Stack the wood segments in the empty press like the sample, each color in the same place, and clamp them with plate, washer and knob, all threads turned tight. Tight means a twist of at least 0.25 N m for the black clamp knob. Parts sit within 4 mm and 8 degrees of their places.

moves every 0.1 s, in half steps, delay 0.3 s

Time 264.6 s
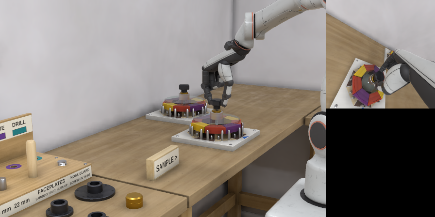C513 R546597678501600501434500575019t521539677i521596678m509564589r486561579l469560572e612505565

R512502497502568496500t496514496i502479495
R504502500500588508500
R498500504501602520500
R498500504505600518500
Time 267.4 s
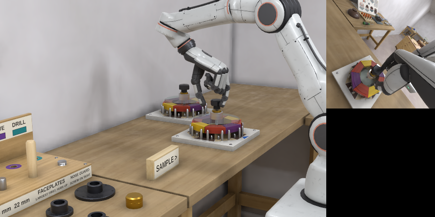C513 R538597672500600500599500490024t520539676i520604679m509564589r486561579l469560572e578520599

R508500548500460502500i501511500m500499508r500498505l500498504
R536500542500460502500i501513501m500500508r500497510l501497508
R559498517500462502500t501497500i501515501m500501506l500499505
R568498489500464502500i499516501m500499508r500500505l500500505
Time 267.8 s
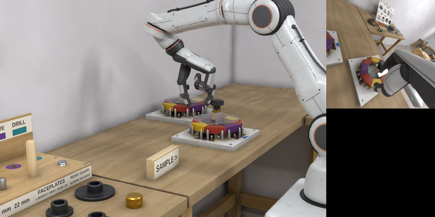C513 R529597677501600499599499517029t520530676i521598677m509562593r486559582l469558574e574521598

R560498459502464502500r500500503l500500502
R543498440502464500500i498504500r500500503l501500502
R515498431502464500500i499497500m500500502r500500503l501500502
R489498436500464500500i500493500r500500502l501500502
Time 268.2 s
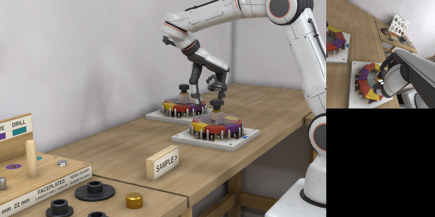C513 R541597679500600498590501544040t521526677i523613678m509562603r486558590l469557581e584514591

R466498456500464498500i500492500l500499502
R453498480500464498500i501492500
R453498512500462500500i502491500l500499501
R460498544500458502500i503494500l501500500
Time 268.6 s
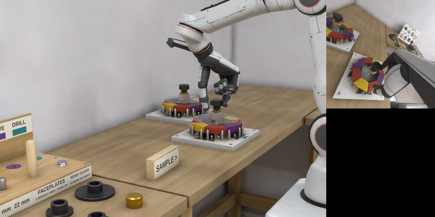C513 R542597665500600499574501567041t521525677i520613678m509562606r486557593l470556584e598507576

R497504558498460502500l501500500
R529504555498462502500i501506501
R558500537500462502500i500509501
R575498515502464502500i499510501
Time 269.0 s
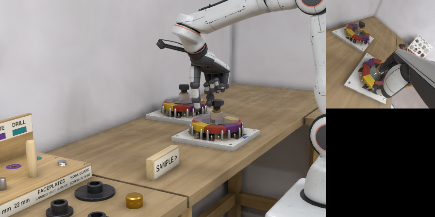C513 R533597668501600500553500585033t521525677i522599677m509562606r486557594l470555585e599507575

R577498484502466502500i498508500
R564498459502466502500i498502500
R535498444502466500500i498498500
R509500442500466500500i498495500
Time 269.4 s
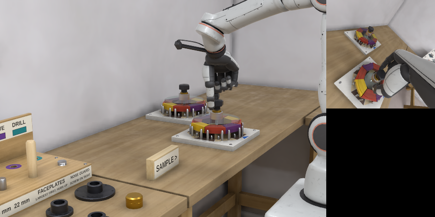C513 R545598675500600499526501596039t521526677i523610679m509562606r486557594l470556584e607506570

R480500455500464500500i500493499
R459498476500462500500i502491499
R444500507498460500500i502495500
R456504536496460498500i501503501
